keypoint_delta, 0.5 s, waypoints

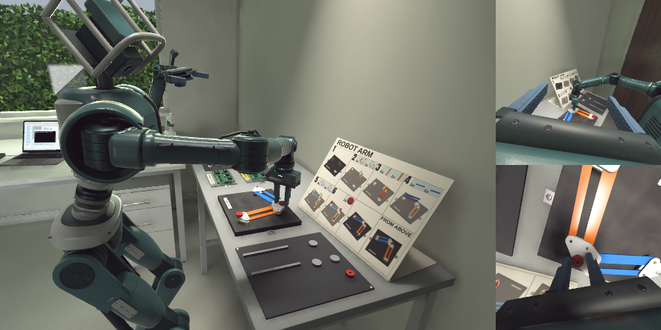R 130 469 873, 0 100 0, -82 0 57, 28. L -206 70 1131, 80 7 -60, -60 12 -79, 110. Base. Camera 523, 1 36 93, 100 -2 0

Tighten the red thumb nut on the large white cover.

R501500500476499515522499483 B500500500
